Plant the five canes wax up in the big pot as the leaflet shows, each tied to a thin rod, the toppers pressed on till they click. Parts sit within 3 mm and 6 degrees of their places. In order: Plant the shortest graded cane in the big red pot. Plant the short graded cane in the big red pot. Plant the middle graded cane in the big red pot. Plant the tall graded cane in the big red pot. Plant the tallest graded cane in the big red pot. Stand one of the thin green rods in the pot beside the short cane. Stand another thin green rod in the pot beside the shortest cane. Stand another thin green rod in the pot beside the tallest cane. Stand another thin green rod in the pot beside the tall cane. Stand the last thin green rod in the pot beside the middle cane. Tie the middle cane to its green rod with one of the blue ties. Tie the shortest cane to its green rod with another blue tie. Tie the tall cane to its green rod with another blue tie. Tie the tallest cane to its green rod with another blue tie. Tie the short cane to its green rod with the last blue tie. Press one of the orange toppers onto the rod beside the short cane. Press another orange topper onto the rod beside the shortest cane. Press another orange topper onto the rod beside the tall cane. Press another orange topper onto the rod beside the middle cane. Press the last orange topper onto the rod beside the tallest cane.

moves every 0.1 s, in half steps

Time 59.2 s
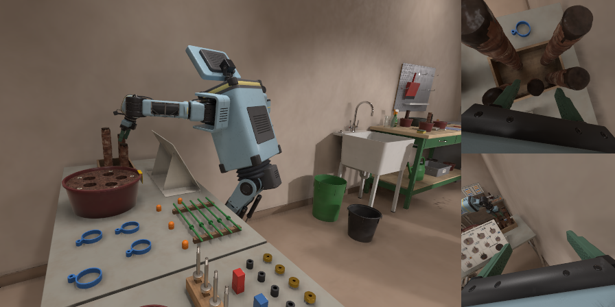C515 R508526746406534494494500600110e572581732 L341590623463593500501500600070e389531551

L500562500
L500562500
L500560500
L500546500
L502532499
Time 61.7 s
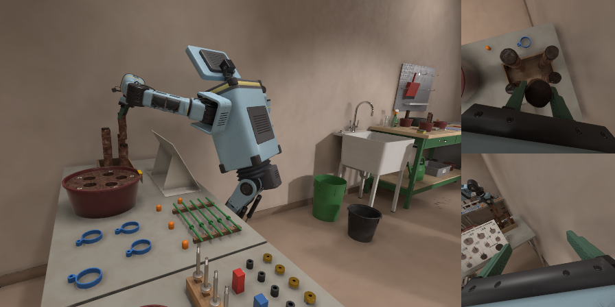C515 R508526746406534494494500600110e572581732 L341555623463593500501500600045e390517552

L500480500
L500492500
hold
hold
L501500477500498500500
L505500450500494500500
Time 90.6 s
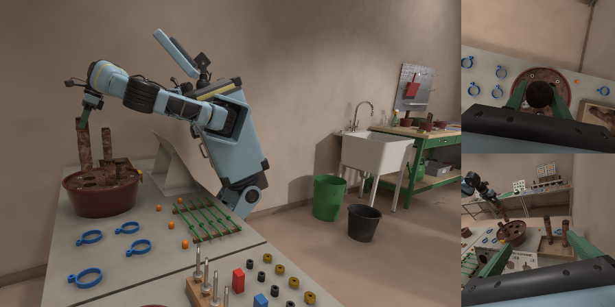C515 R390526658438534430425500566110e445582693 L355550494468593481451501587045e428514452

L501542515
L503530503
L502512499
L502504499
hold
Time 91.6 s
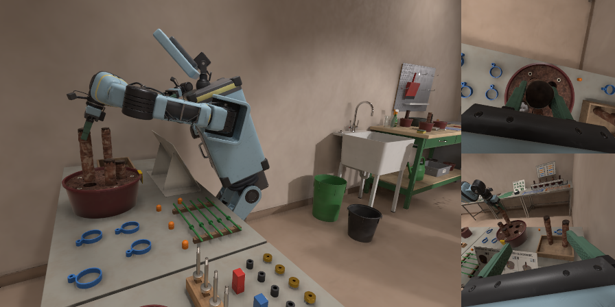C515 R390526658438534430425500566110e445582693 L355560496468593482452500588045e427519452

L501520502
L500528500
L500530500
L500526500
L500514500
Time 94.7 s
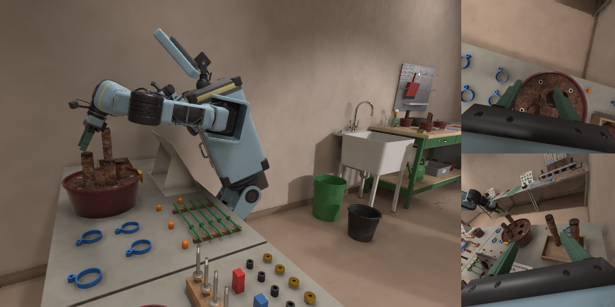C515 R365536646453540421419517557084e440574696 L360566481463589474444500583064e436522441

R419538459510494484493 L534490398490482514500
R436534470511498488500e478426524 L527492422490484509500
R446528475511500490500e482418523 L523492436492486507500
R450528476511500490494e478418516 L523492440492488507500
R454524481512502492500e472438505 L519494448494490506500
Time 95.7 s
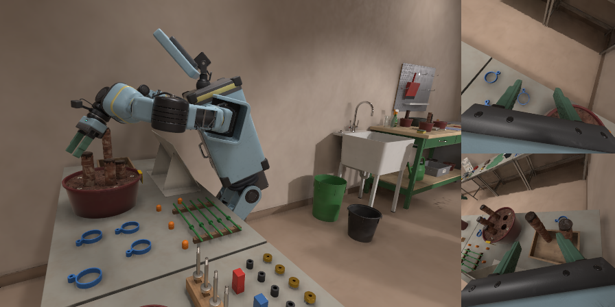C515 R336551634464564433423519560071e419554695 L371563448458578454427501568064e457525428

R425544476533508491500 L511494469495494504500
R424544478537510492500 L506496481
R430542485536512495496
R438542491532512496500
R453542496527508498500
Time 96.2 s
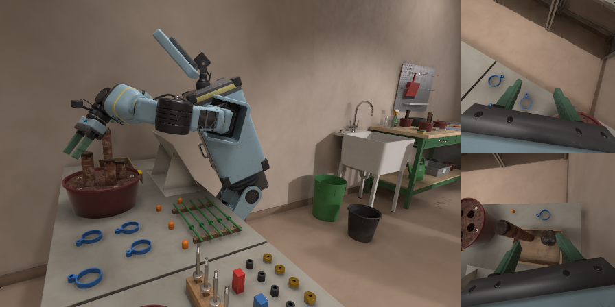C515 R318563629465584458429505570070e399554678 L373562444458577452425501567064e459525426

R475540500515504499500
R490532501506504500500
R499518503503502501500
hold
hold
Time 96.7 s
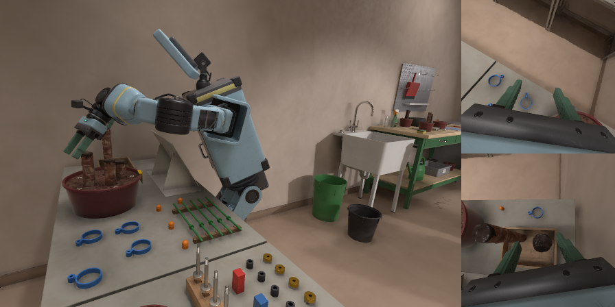C515 R314569629464587466431500572070e398556675 L373562444458577452425501567064e459525426

hold
R494516502
R491534505
R493550504
R497554503
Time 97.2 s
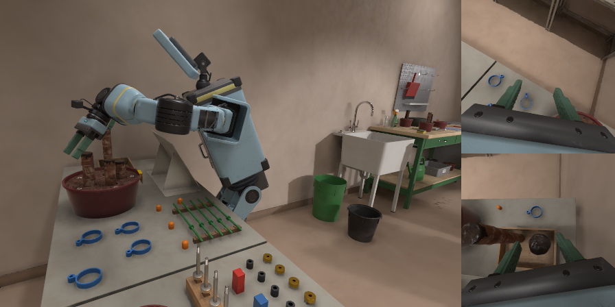C515 R313574629464587466431500572070e398558675 L373562444458577452425501567064e459525426

R498548501498502501500
R500532500
R500516500500500500500
R500504500
hold
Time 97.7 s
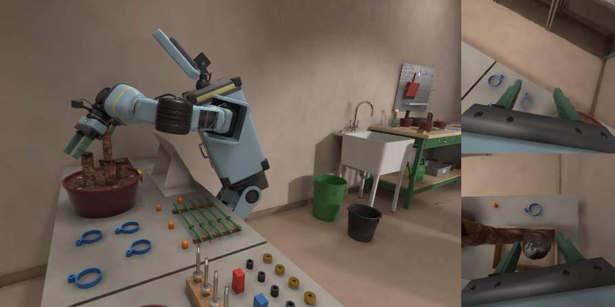C515 R313583630464587465431500572070e400561676 L373562444458577452425501567064e459525426

R500500500500500500460
R500500500500500500460
R500500500500500500460
R500500500500500500460
R500498500500500500490
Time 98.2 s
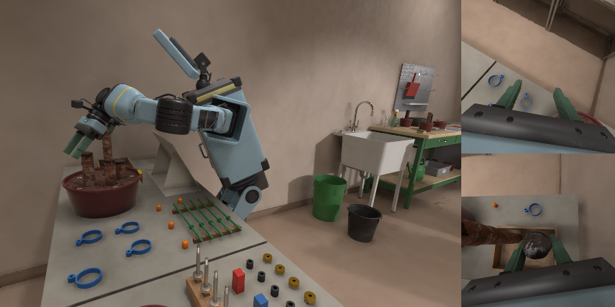C515 R313583630464587465431500572045e400561676 L373562444458577452425501567064e459525426

R500482500500500500490
R500460500500500500490
R500428500
R502408499
R500398500
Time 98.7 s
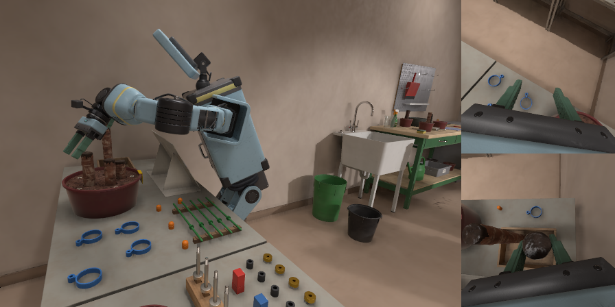C515 R313570630464587465431500572045e397556674 L373562444458577452425501567064e459525426

R500400500
R500408500
R499418498
R500442500e489466491
R500460500e494474496
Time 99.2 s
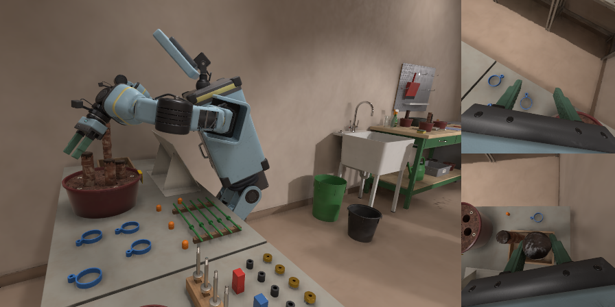C515 R313548629464587465431500572045e392545670 L373562444458577452425501567064e459525426

R500480500
hold
hold
hold
R522496495
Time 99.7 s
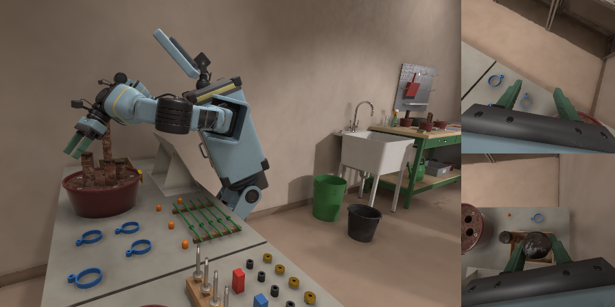C515 R313546629464587465431500572045e391544670 L373563444458577452425501567064e459525426

R546498487
R574498476
R592498466500496500500
R592496447500490500500
R581496425499482498500
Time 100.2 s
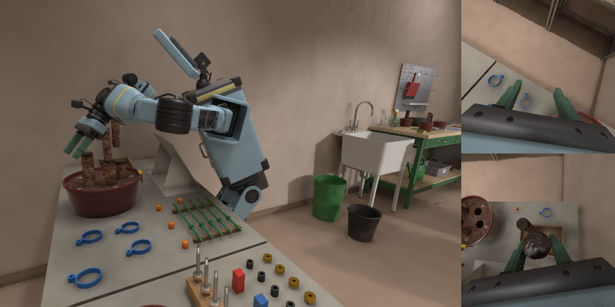C515 R329545623464586465430500571045e397548677 L373562444458577452425501567064e459525426

R562496406499474498500e484504478
R549496398500470500500e476488470
R543494393500468500500e470486459
R543494393500468500500e465492444
R538492391500466500500e465498436
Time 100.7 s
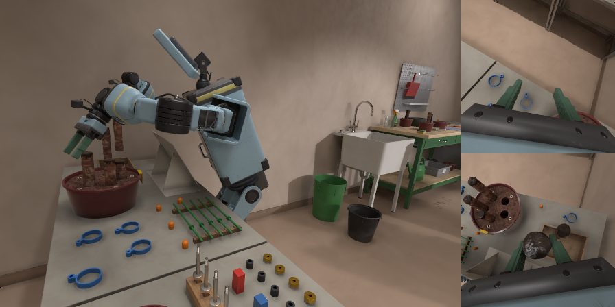C515 R345544594475587457413500550045e391547667 L373562444458577452425501567064e459525426

R534494390500466500500 L500502500
R529494390500468500500
R524492391500468500500
R516492392498468501500
R510494389498466501500
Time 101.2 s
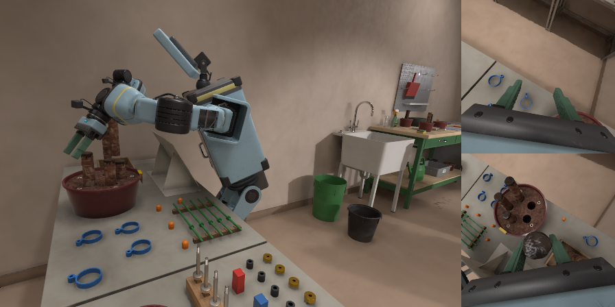C515 R351543565490587451402500521045e381545646 L373562444458577452425501566064e459525426

R502494388498466501500
R496492390500468500500
R490494392500470500500
R488494392498470501500
R486494397498470501500
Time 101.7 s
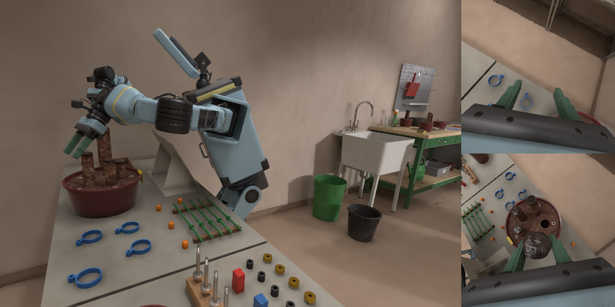C515 R350542538504587451400501493045e379538618 L373562444458577452425501566064e459525426

R485492402498472501500
R486504410501474502500
R488518424501478502500
R492528450500486500500
R496532480498494501500
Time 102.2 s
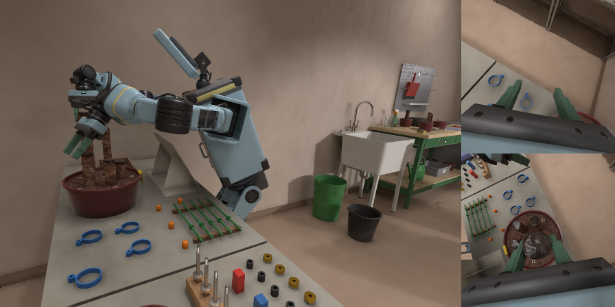C515 R347545514516587453405501469045e386528592 L373563444458577452425501566064e459525426

R496524499
hold
hold
hold
R501506497
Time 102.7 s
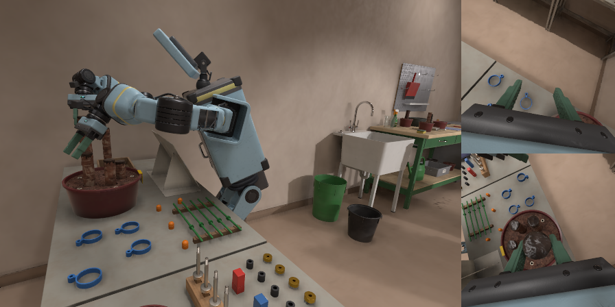C515 R346549513516587453405500468045e385530593 L373562444458577452425501567064e459525426

R501514497
R501518497
R499516498
R500520500
R502526499
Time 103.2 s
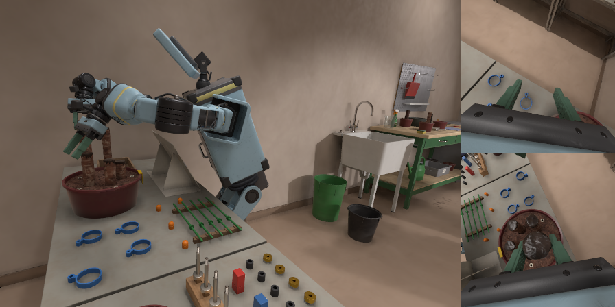C515 R346554512516587453405500468045e385533593 L373563444458577452425501567064e459525426

R500530500
R500526500
R499526503
hold
hold
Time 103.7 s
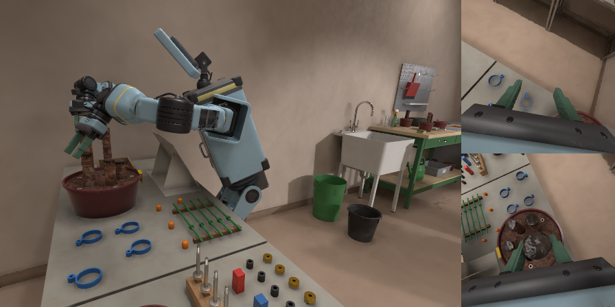C515 R347556513516586451405499468045e384536595 L373562444458577452425501567064e459525426

R499526496
R499524496
R499512496
R499498498
R499478498504500501500
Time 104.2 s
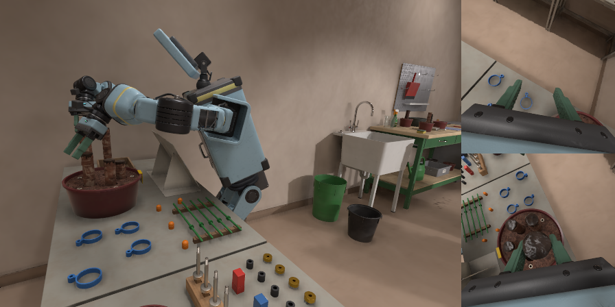C515 R346556512516586452405500468045e385536594 L373563444458577452425501567064e459525426

R500460500
R502456499
R501470502
hold
R498494501
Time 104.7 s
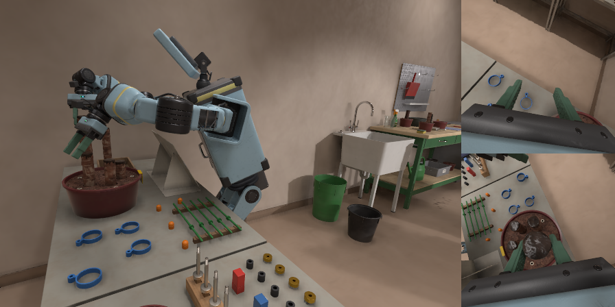C515 R346548512516587453405500468045e386529591 L373562444458577452425501567064e459525426

hold
hold
R500512500
R500526500e494514513
R498532501
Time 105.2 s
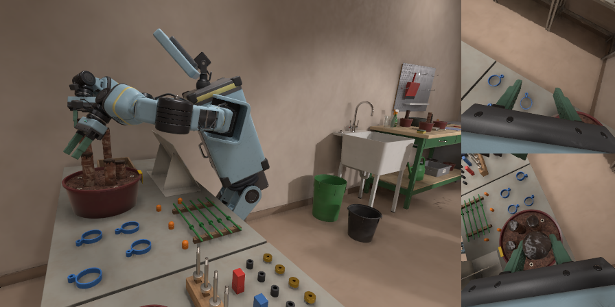C515 R346551512516587453405500468045e385531592 L373563444458577452425501567064e459525426

R499526503
R500516500
hold
hold
hold
R503498501
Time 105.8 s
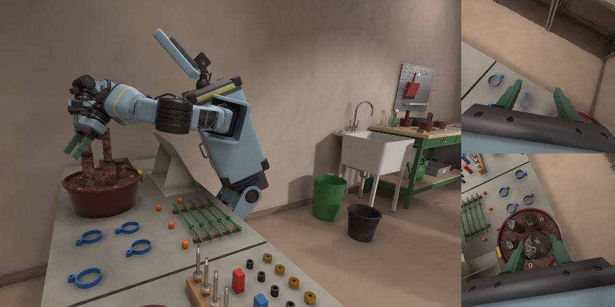C515 R346555512516587453405500468045e385533593 L373562444458577452425501567064e459525426

R503500501
R501508502
R501514502
R501516502
R501514502
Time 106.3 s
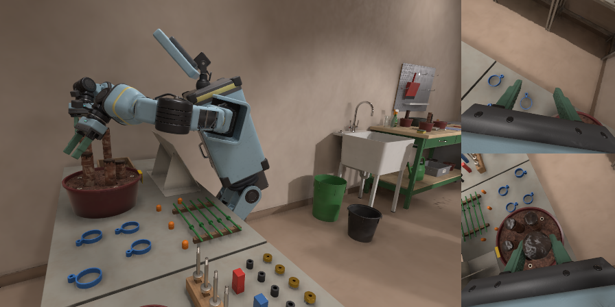C515 R346558513516587453405500468045e384536594 L373563444458577452425501567064e459525426

R500508500
hold
hold
hold
R500516500
R500536500
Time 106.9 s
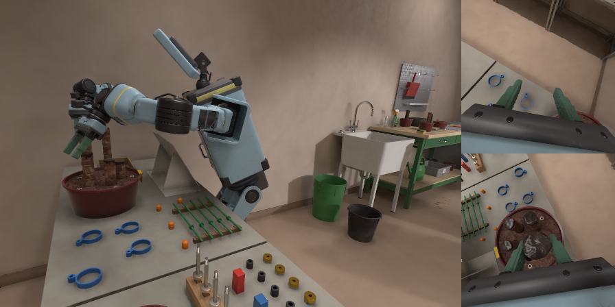C515 R346560512515587453405500468045e384537595 L373562444458577452425501567064e459525426

R501556502
R501560502
R501552502
R500536500
R502524499
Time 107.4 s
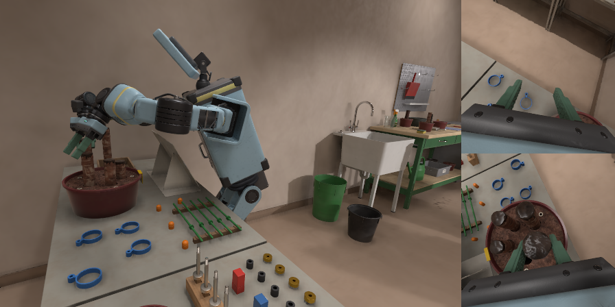C515 R346574513516587453405500468045e384546597 L373563444458577452425501567064e459525426

R502520499
R501510502
hold
hold
hold
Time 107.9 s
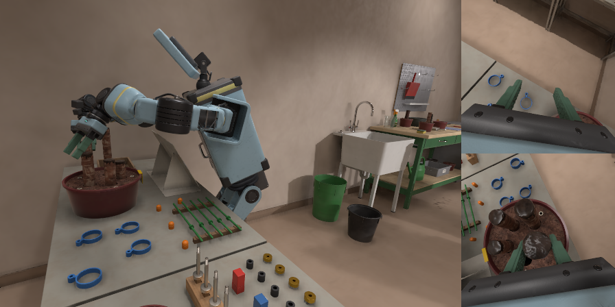C515 R346576513516587453405500468045e384548597 L373563444458577452425501567064e459525426

R500508500502500499519
hold
hold
hold
R500488500
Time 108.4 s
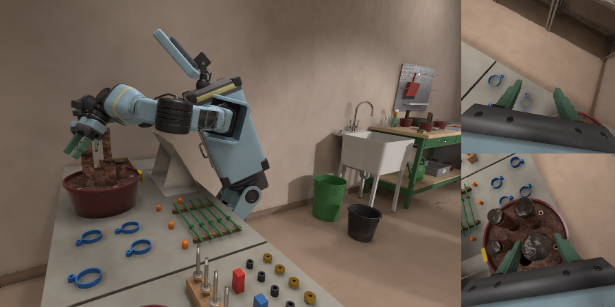C515 R346577513516587453405500468064e384548597 L373563444458577452425501567064e459525426

R500468500
R496440506500502500500
R490418514500506500500
R476426537502514499504
R458456566504526501500e480480555
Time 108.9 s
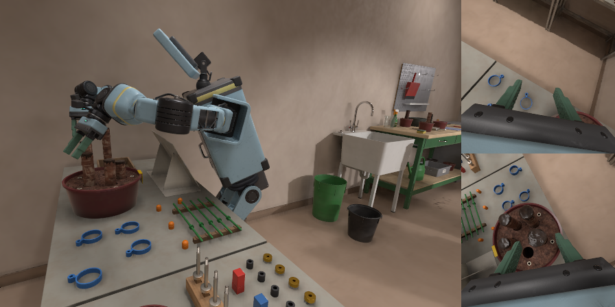C515 R343560518512587453403500476068e383540598 L373562444458577452425501567064e459525426

R442482588504536501500
R440492593504538501500
R442494594504538501500
R448496593504536501500
R454498597504536499500
